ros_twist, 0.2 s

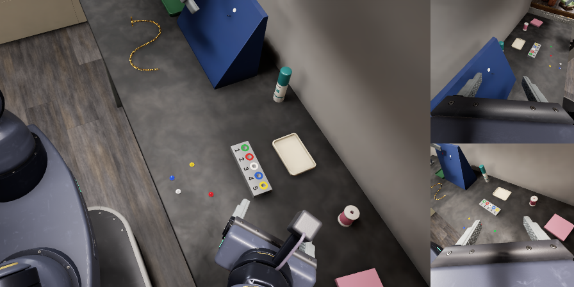R 447 -252 184, 53 52 -67, 62 -78 -12, 89. L 562 240 179, 35 -71 -61, -90 -43 -2, 85. Camera 276 -380 721, 24 45 -86, 91 -41 4

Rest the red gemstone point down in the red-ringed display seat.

right_twist: {linear: {x: 0.009, y: 0.131, z: -0.075}, angular: {x: -0.16, y: 0.31, z: 0.16}}
right_gripper: {position: 0.049}
left_twist: {linear: {x: -0.058, y: -0.181, z: -0.009}, angular: {x: -0.69, y: 0.05, z: 0.06}}
left_gripper: {position: 0.045}
